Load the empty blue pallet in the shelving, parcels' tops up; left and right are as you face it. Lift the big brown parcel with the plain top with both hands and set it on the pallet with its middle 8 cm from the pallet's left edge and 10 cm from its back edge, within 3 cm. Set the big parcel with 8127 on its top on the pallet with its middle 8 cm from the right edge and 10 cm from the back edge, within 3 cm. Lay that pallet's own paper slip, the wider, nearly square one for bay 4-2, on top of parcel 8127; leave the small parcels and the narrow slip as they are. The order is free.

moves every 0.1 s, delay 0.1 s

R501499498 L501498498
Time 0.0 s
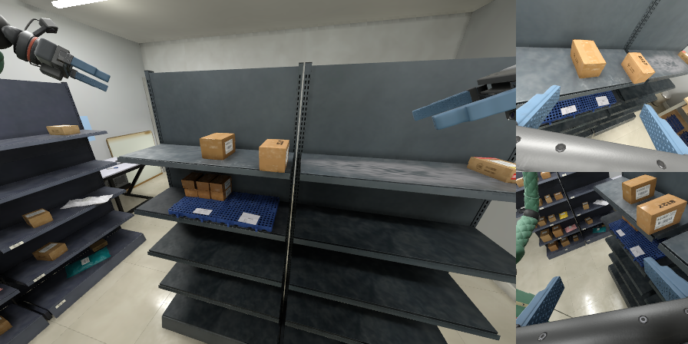C523 R569509325423547543548499588110e671592286 L384490398568549554568484429110e323569305

Re505499494
Re515490480
Re522484470
Re522481468 L502498496
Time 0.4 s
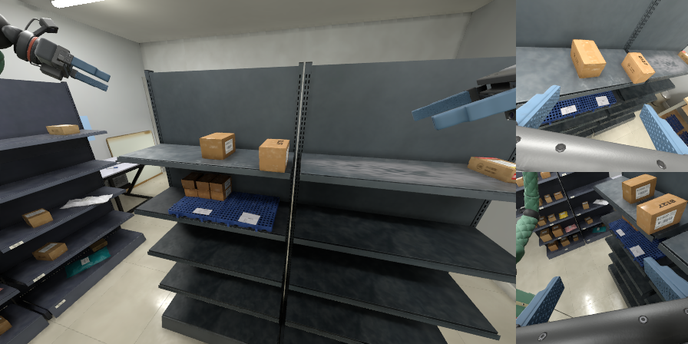C523 R569509325423547543548499588110e674590282 L384490398568549554568483429110e323569305

Re520481469
Re518480470
Re516480471 L500499499
Re514479472
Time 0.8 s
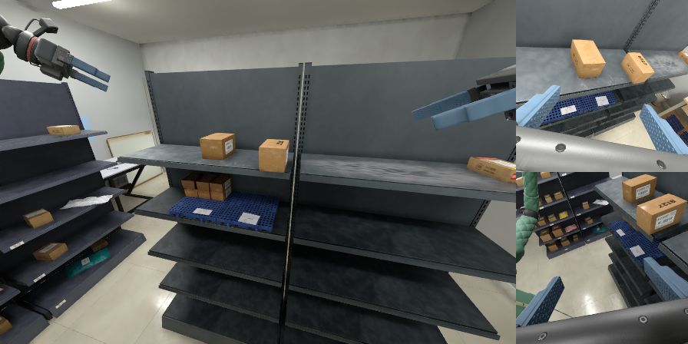C523 R569509325423547543548499588110e683581268 L384490398568549554568484429110e322569305

Re512480474
Re511479474
Re510480475
Re508479477
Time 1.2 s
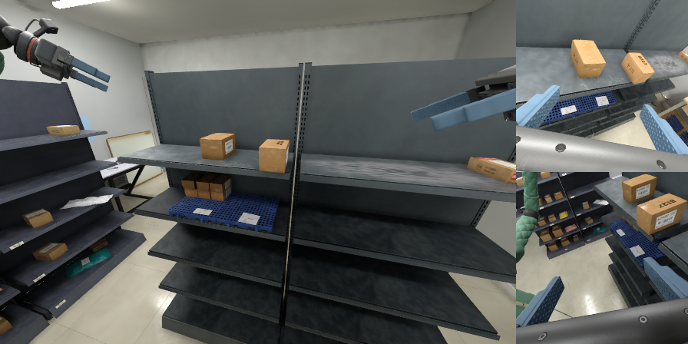C523 R569509325423547543548499588110e689571255 L384490398568549554568484429110e322568305

Re507481481
Re505482481
Re504484484
Re503482484
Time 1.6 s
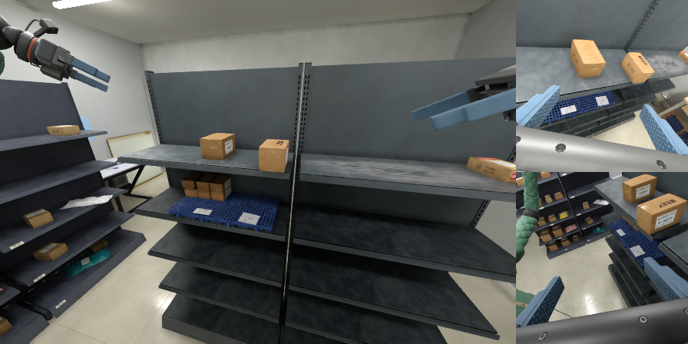C523 R569509325423547543548499588110e692562245 L384490398568549554568484429110e322569305

R502499498e503485485
Re502483485
Re502486487
Re501486489
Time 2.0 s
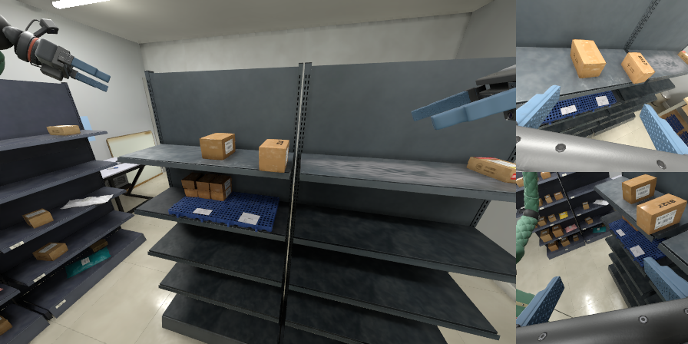C523 R569509325423547543548499588110e693555237 L384490398568549554568484429110e322569305

Re500486490
Re500486491
hold
hold
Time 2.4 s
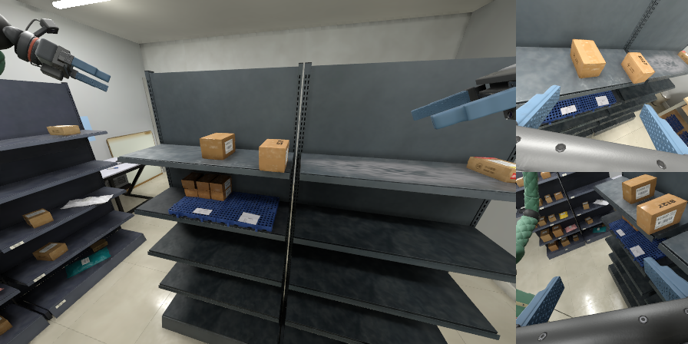C523 R569509325423547543548499588110e694548231 L384490398568549554568484429110e323569306

hold
hold
R492502509499502501490 L505503503500499500491
R482505522498505501474 L508507508499499500477
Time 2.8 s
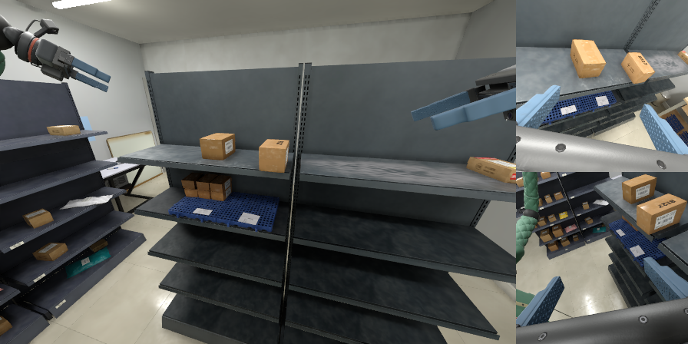C523 R569509325423547543548499588110e694548231 L384490398568549554568484429110e322569306

R471507534498507502500e490487543 L510511514499499500500
R467508540497508502461e487483547 L511514518499498501472
R465509541497509502500 L513516519498497501500
R464510541497509502484 L515516519498497500483
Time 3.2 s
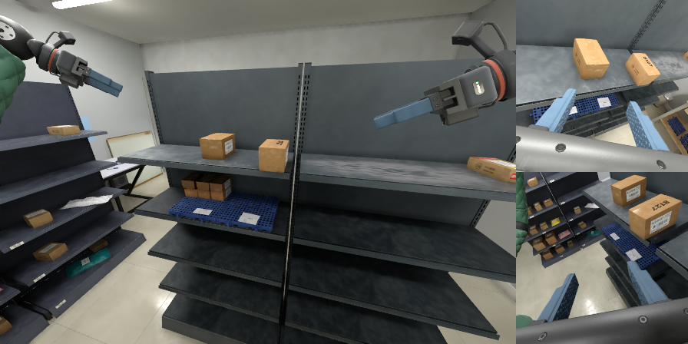C523 R557512341426547548557504582068e690543245 L388495405566551555570483431070e324570308

R466509538497509502500 L516515518499498500500
R466508538497509502484 L516515518499498501483
R466509540497509502500e475483549 L516515518498498501500
R465510541497509502484e472483549 L516516520498497500483
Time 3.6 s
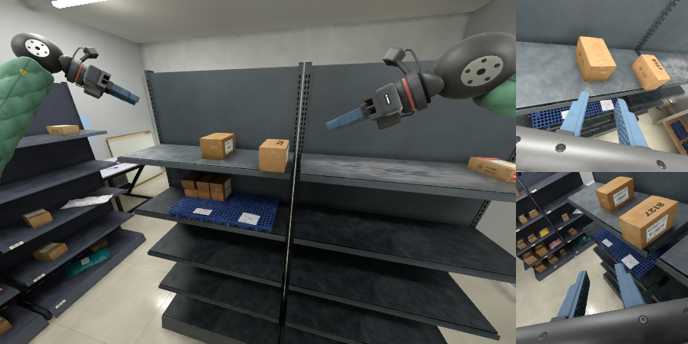C523 R542517358432548555566509574036e683536264 L394503414564552556573481434036e327573312

R466509541497509502500e470485548 L515516521498497500500
R466509540497509502487e468488548 L515516520499498500481
R466508540497509502500e466488547 L516516520499498501500
R466508540497509502495e464490546 L516516519498497501500
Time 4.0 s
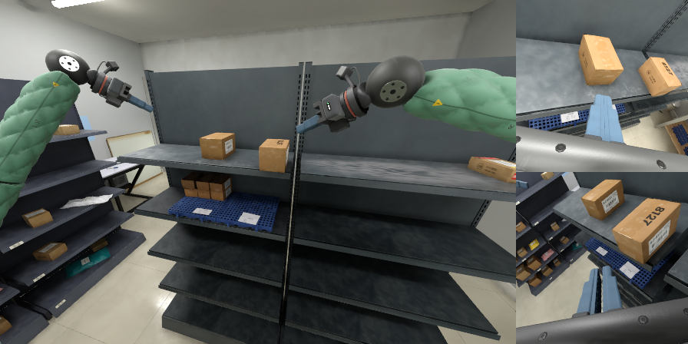C523 R527521375437549560574515565005e671529282 L400510423562554556575480437000e331576317

R466509540497510502500e461492546 L516516519498497500500
R465510541497510502500e460494545 L515516519498497500500
R466509540497509502500e458495543 L515516520
R466508540497509502500e456497542 L516515520499498500500
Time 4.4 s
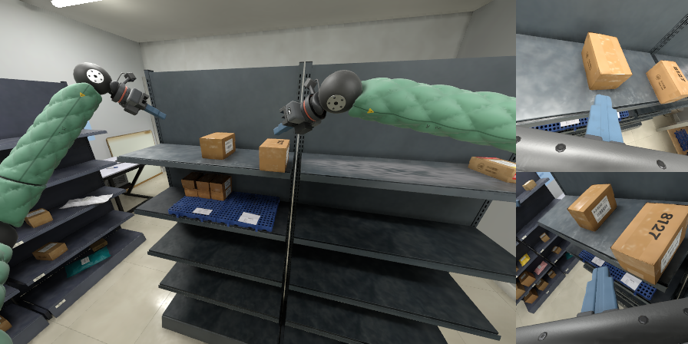C523 R514525391443551565581519555000e656524299 L406517431560556557577478440000e335578323

R466509540497509502500e455499540 L516516520498497501500
R466508540497509503500e452500539 L516516520498497501500
R466509540497509502500e450501538 L515516520499497501500
R465509541498509502500e448503537 L516516520499497500500
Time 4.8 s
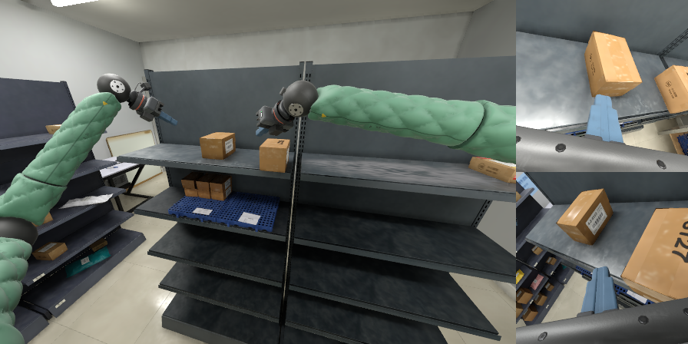C523 R498530410451553569587525542000e639521314 L413526441557558557579477444000e340581328

R466508540498509502500e447504534 L515515519498497500500
R466509540497509502500e445506532 L515516518498498500500
R466508540497509502500e442507531 L514513517499498500500
R467508539497509502500e441506528 L512511515499498500500
